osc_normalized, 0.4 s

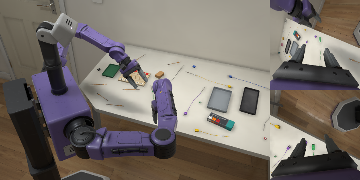R 498 -120 99, 4 -3 -100, -99 15 -5, 63. L 472 66 212, 36 -59 -73, -65 40 -64, 63. Base. Camera -45 -885 1078, 35 68 -65, 89 -45 0

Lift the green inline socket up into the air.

[0.208, 0.242, -0.156, 0.037, 0.047, -0.247, -0.34, 0.068, 0.022, 0.036, 0.140, -0.252, -0.161, -0.34, 0.000, 0.000, 0.000]
